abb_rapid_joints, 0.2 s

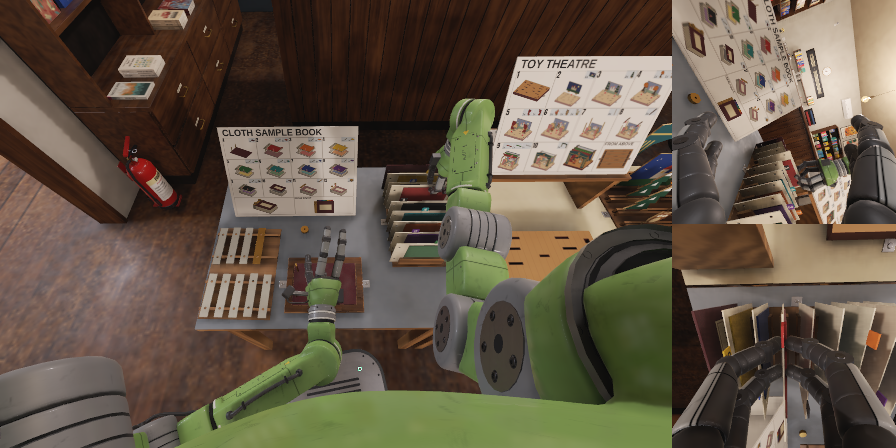R joints 23 14 55 28 139 120 -55, 560 -405 963, 1 0 -100, -99 16 -1, 0, tips 18 -7 146, 18 9 146, -18 9 146, -18 -7 146. L joints -70 -35 22 96 66 71 59, 398 -35 1014, 98 -17 0, -6 -34 94, 126, tips 18 81 143, 18 -81 142, -18 -81 142, -18 81 142. Torso joints 813. Base. Head -10 60. Camera 99 -13 1643, 49 -9 -87, -17 -98 0
T_ROB_R: MoveAbsJ [23.4,14.4,55.3,27.9,139.4,119.9,-55.1], vmax, fine, tool0;
T_ROB_R: g_MoveTo 0.0;
T_ROB_R: Set_thumb [18.4,-6.7,145.7];
T_ROB_R: Set_index [18.4,8.8,145.6];
T_ROB_R: Set_middle [-18.4,8.5,145.6];
T_ROB_R: Set_ring [-18.4,-7.0,145.9];
T_ROB_L: MoveAbsJ [-69.9,-34.7,21.6,95.8,66.0,70.8,58.7], vmax, fine, tool0;
T_ROB_L: g_MoveTo 126.1;
T_ROB_L: Set_thumb [18.4,81.4,143.0];
T_ROB_L: Set_index [18.4,-81.2,142.2];
T_ROB_L: Set_middle [-18.4,-81.2,142.2];
T_ROB_L: Set_ring [-18.4,81.1,142.2];
Set_torso [812.7];
Set_base [0.0,0.0,0.0];
Set_head [-10.0,59.9];

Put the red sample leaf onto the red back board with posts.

T_ROB_R: MoveAbsJ [23.5,14.5,62.4,25.7,134.4,128.1,-60.1], vmax, fine, tool0;
T_ROB_R: g_MoveTo 0.2;
T_ROB_R: Set_thumb [18.4,5.1,139.2];
T_ROB_R: Set_index [18.4,-9.3,136.3];
T_ROB_R: Set_middle [-18.4,-9.6,136.3];
T_ROB_R: Set_ring [-18.4,11.1,135.9];
T_ROB_L: Set_index [18.4,-81.3,142.1];
T_ROB_L: Set_middle [-18.4,-81.3,142.1];
T_ROB_L: Set_ring [-18.4,81.2,142.1];
Set_base [0.0,0.1,0.0];
